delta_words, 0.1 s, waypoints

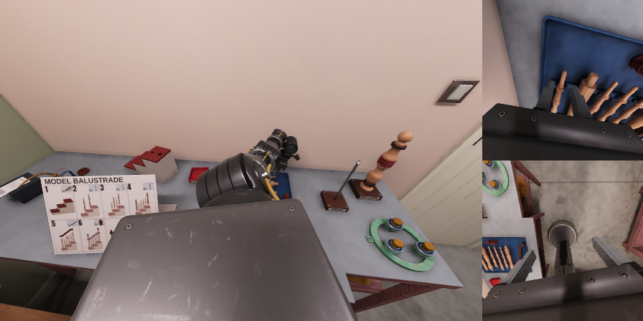R 404 195 -145, 0 100 0, 12 0 -99, 110. L 202 687 690, -26 97 2, -11 0 -99, 32. Base. Head 83 41. Camera 760, 0 65 76, 100 0 0

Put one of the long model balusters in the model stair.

R right 0 L left 2 down 15 away 1 tipaway 0 B500500499 E499500
